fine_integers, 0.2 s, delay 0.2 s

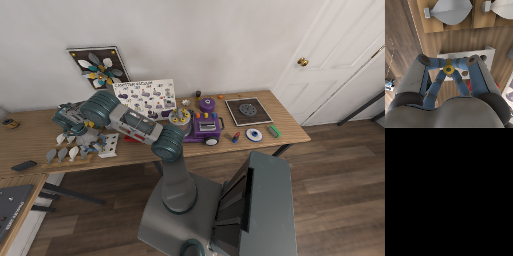R 642 -69 85, 0 0 -100, -36 -93 0, 22, tips 0 -21 157, 20 0 158, 0 20 158, -20 0 158. Base. Head -69 52. Camera -33 93 777, 22 -57 -79, -93 -36 0
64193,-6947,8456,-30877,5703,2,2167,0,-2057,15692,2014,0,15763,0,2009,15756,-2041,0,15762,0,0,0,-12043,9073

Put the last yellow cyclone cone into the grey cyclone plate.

60503,-10126,12750,-30880,5704,18,726,0,-1224,15311,391,0,14916,0,396,14908,-422,0,14921,-14,0,1,-12039,9073
